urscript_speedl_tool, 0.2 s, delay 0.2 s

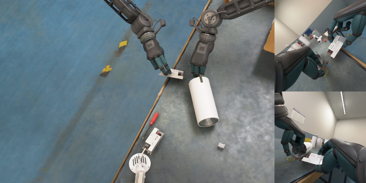R 22 1309 831, 44 67 -59, -3 -65 -76, 34, tips 16 22 124, 24 71 125, 7 71 125, -10 43 56. L 143 1316 816, 5 97 -25, 47 20 86, 4, tips 15 -33 124, 15 -61 125, 6 -44 74, -10 -40 66. Base. Camera 1352, -7 87 49, 100 8 0

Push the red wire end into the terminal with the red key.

speedl(in_tool([0.000, 0.000, 0.000, 0.00, 0.00, 0.00]), a=5) # right
rq_move(204) # right
set_thumb([0.000, 0.000, 0.000]) # right
set_index([0.000, 0.000, 0.000]) # right
set_middle([0.000, 0.000, 0.000]) # right
set_ring([0.000, 0.000, 0.000]) # right
speedl(in_tool([0.008, -0.007, 0.011, 0.02, -0.57, 0.37]), a=5) # left
rq_move(243) # left
set_thumb([0.000, 0.000, 0.000]) # left
set_index([0.000, 0.000, 0.000]) # left
set_middle([0.000, 0.000, 0.000]) # left
set_ring([0.000, 0.000, 0.000]) # left
set_base([0.000, 0.000, 0.00])
